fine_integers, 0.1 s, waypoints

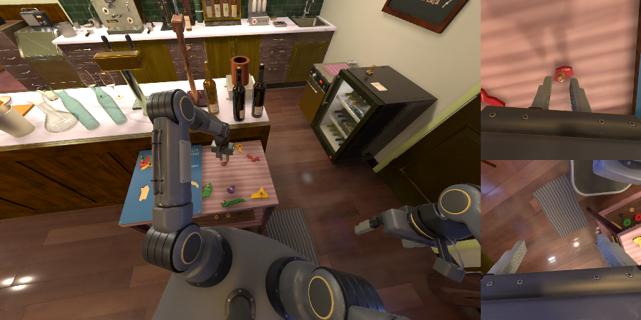R 236 -330 287, 0 0 -100, 0 100 0, 110. L 526 253 48, 0 0 -100, -9 100 0, 27. Base. Camera 42 20 766, 56 16 -81, 28 -96 0
23583,-33020,28704,-1,-31399,5,11000,52551,25283,4810,1399,-31378,16,2693,0,0,0

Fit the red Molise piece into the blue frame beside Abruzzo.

23606,-33046,28689,-1,-31408,9,11000,52507,25338,3841,1396,-31371,7,2693,56,-7,7
